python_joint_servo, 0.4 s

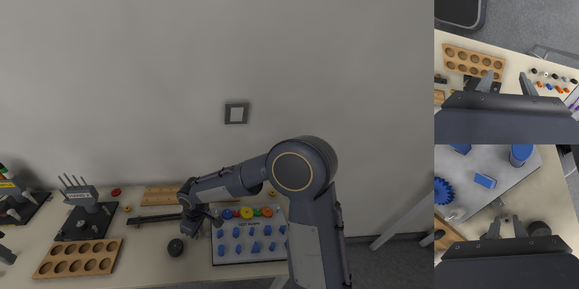R joints -32 44 6 104 -27 49 0, 382 33 24, 0 0 -100, -86 52 0, 27. L joints 55 4 8 94 -15 68 -34, 286 534 152, 0 0 -100, -15 99 0, 57. Torso joints 410. Base. Camera 58 -6 658, 79 -8 -60, -9 -100 0
right.servo_j([-0.566, 0.764, 0.108, 1.810, -0.478, 0.848, -0.007])
right.gripper.move(0.027)
left.servo_j([0.964, 0.066, 0.144, 1.636, -0.263, 1.187, -0.601])
left.gripper.move(0.057)
torso.move(0.410)
base.move(0.000, 0.000, 0.000)

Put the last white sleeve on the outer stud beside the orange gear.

right.servo_j([-0.563, 0.775, 0.105, 1.814, -0.481, 0.835, -0.005])
right.gripper.move(0.000)
